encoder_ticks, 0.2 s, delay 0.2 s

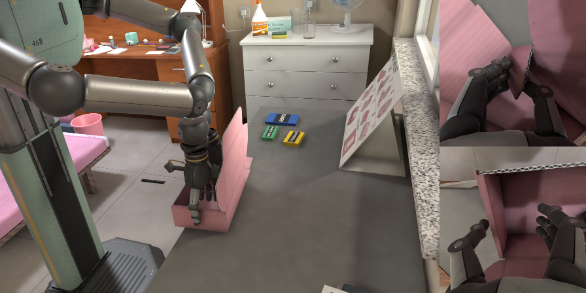R joints 73 13 -99 65 -73 -11 47, 566 -91 814, 0 -4 -100, -8 100 -4, 85, tips 0 -52 145, 23 50 147, 0 50 147, -23 51 147. L joints 68 18 -104 78 -54 -33 -77, 586 75 782, 34 1 -94, 72 -65 25, 0, tips 0 5 143, 23 -8 146, 0 -11 145, -23 -12 141. Torso joints 814. Base. Camera 936 -778 1439, -35 80 -49, 93 35 -10
2874,2199,919,2787,1221,1919,2583,85,0,-52,145,23,50,147,0,50,147,-23,51,147,2827,2253,866,2930,1433,1677,1176,0,0,5,143,23,-8,146,0,-11,145,-23,-12,141,814,0,0,2048

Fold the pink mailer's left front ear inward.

2839,2164,902,2715,1264,1915,2547,85,0,-52,145,23,51,147,0,51,147,-23,50,146,2818,2247,859,2917,1447,1677,1167,0,0,-17,129,23,5,140,0,0,141,-23,-13,144,813,0,0,2048
